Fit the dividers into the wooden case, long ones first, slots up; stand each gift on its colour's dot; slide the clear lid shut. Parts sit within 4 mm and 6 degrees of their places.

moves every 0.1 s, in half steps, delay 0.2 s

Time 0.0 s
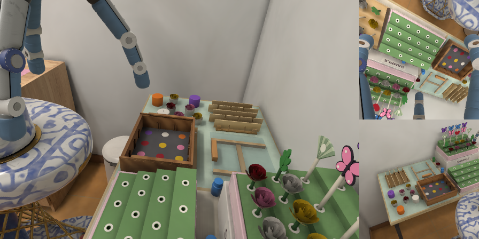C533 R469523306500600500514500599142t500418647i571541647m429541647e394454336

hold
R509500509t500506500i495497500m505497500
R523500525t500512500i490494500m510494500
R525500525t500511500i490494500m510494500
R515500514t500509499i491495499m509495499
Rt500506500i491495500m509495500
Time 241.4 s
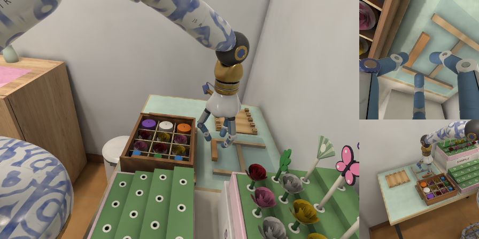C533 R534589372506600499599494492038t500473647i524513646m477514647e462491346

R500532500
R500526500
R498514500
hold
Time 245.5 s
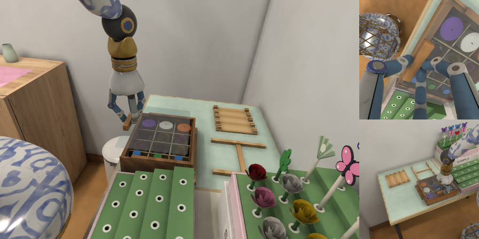C533 R470581378505600501599495490011t500482647i508508643m493508644e421463337

R383500512
R385500510
R393502509
R403506509502500500500
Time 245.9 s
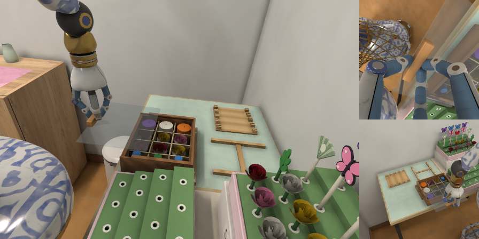C533 R442582380504600501599496489011t500481647i508508643m493508644e412460332

R424510506
R447512504
R473510502
hold
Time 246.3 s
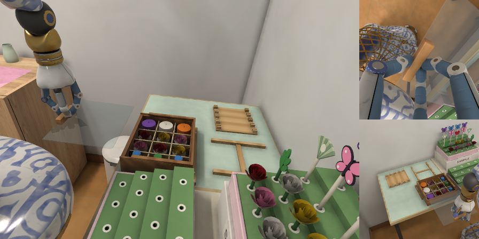C533 R422583382505600502599496489011t500481647i508508643m493508644e405459330

R500500500
Ri496489496m505487494
hold
hold
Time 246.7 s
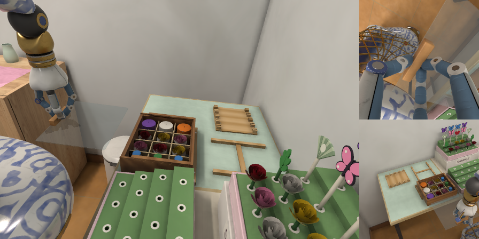C533 R419584383504600502599496489011t500481647i508508643m493508644e404460331

R514500498
R529502498498500500500
R537504498
R537506498t500516493i497490496m504487495
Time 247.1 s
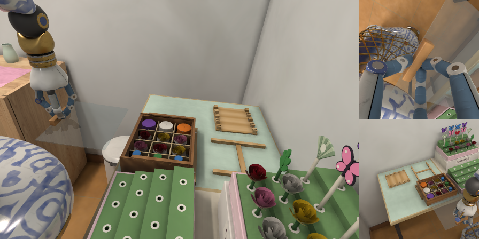C533 R420584383504600502599496489011t500481647i508508644m493508644e404460331

R529506496
R523508498
R514510498i498490496m504488495
R510512500t500515493m503488495
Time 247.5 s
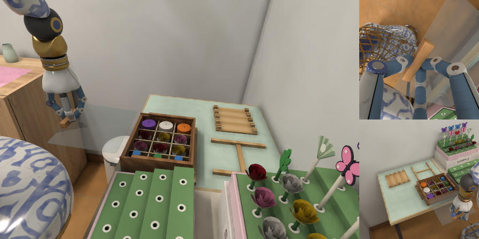C533 R427586382504600501599497489011t500481647i508508644m493508644e407460333

R512506498i499491497
R518500499
R523498498
R521498497
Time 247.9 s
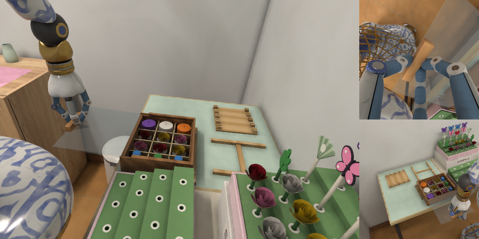C533 R430588382504600501599496489011t500481647i508508644m492508644e408461335

R512498498
hold
hold
hold
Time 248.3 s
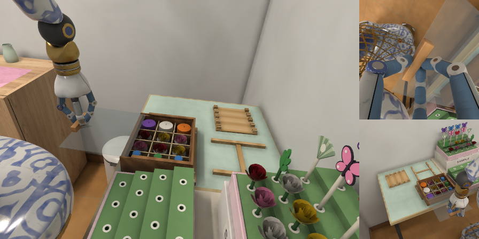C533 R434588381504600501599496489011t500481647i508508644m493508644e410461335

R512500498
R527500498e503504509
R533502497e505506509
R533502495498500498500
